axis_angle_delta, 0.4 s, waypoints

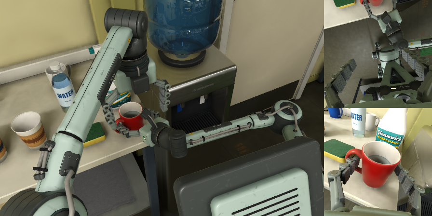R 670 49 903, 91 24 -34, 26 -97 0, 94. L 474 82 1112, 0 0 -100, 0 -100 0, 116. Camera 40 210 1587, 65 -28 -71, -43 -90 -3

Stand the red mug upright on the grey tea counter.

right position: -5.9 -1.6 2.2; rotation: 0.81 0.54 -0.23 0.1
left position: 0.0 0.0 0.0
